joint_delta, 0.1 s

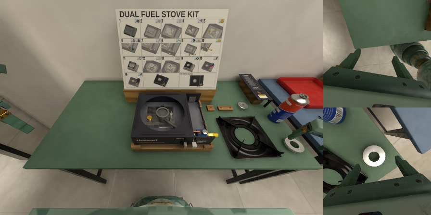R joints 33 89 -47 79 116 -81 43, 357 -635 63, 0 -1 -100, -50 -86 1, 95. L joints 136 94 -112 124 146 -132 60, 334 431 256, 0 0 -100, -35 -94 0, 87. Torso joints 314. Base. Head 0 50. Camera 152 0 546, 64 0 -76, 0 -100 0

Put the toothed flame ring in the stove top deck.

R503485502491489496504500 L500500500499499502499500 B500500500
